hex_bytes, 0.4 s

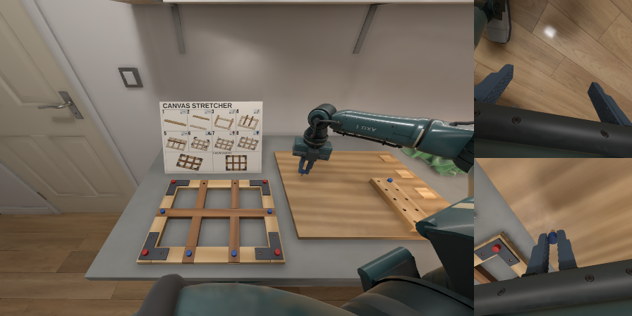R 244 415 440, 0 100 0, 97 0 -26, 13. L -344 941 -220, 0 100 1, -94 1 -35, 110. Base. Head -20 39. Camera 1343, 0 63 77, 100 0 0

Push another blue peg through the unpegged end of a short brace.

6DF3837FC800800800FF7800800800800800800000800800800800800
